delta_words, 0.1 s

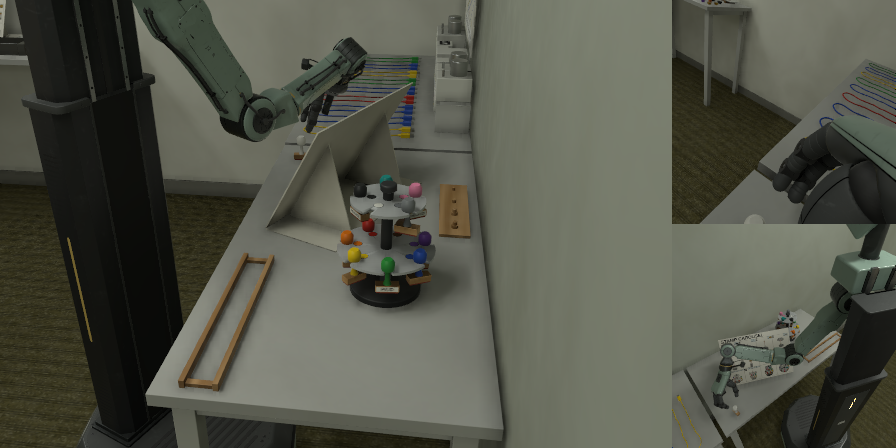R -77 615 1743, -34 94 -4, -11 1 99, 54, tips 20 20 149, 31 92 150, 9 92 150, -13 49 80. Base. Camera 728, 0 47 88, 100 0 0

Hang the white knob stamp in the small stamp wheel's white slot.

R left 2 down 7 tipaway 0 close 1t500501500i500498500m500498500r500500499 B500500500
